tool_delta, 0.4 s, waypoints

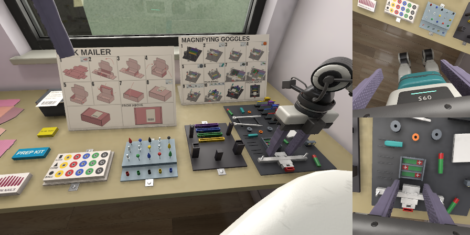R 330 399 306, 0 100 -1, 100 0 7, 52. L -151 31 96, 0 100 0, 84 0 55, 128. Base. Head -33 40. Camera 417, 0 64 77, 100 0 0

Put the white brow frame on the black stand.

R500500503500501500500 L500500500 B500500500 E500500
